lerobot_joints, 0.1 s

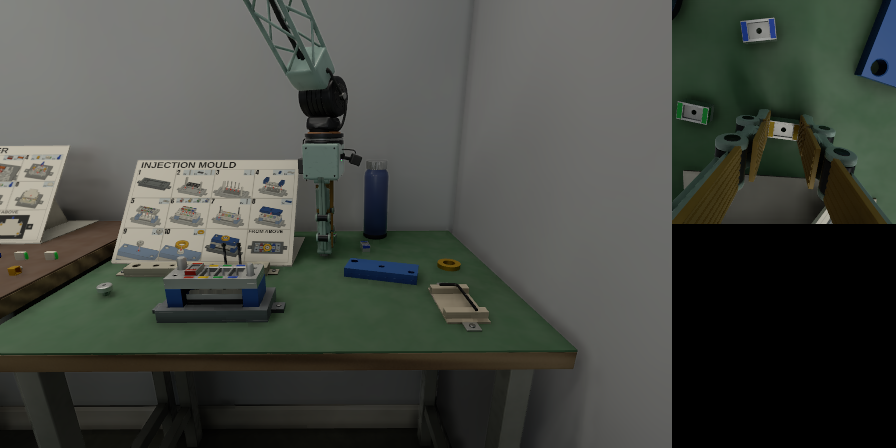R joints 29 64 69 0 47 68, 881 -477 816, 0 0 -100, -99 14 0, 33. Torso joints 167. Base. Camera 97 -494 1089, 96 -1 -28, -1 -100 -1
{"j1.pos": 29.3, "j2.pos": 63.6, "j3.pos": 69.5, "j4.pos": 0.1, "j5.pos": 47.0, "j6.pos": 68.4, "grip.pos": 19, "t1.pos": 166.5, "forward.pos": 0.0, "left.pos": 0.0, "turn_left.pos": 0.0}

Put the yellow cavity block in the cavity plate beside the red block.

{"j1.pos": 29.3, "j2.pos": 63.1, "j3.pos": 69.7, "j4.pos": 0.1, "j5.pos": 47.3, "j6.pos": 68.5, "grip.pos": 16, "t1.pos": 166.5, "forward.pos": 0.0, "left.pos": 0.0, "turn_left.pos": 0.0}
